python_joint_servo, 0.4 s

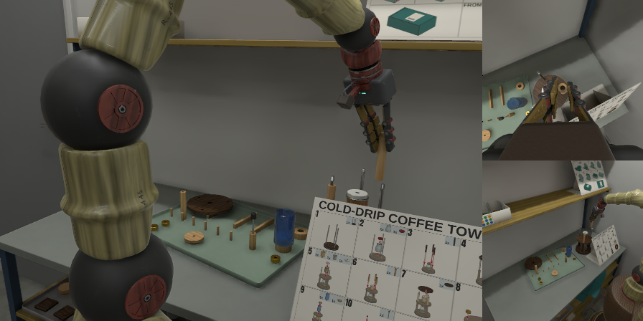R joints 36 -3 21 91 -5 41 5, 539 -391 1198, 37 -34 -86, -63 -77 4, 19. Torso joints 182. Base. Camera -361 -225 1397, 94 17 -28, 19 -98 2
arm.servo_j([0.632, -0.059, 0.372, 1.594, -0.087, 0.709, 0.093])
arm.gripper.move(0.019)
torso.move(0.182)
base.move(0.000, 0.000, 0.000)

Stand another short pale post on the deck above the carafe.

arm.servo_j([0.652, -0.060, 0.375, 1.598, -0.088, 0.701, 0.073])
arm.gripper.move(0.010)
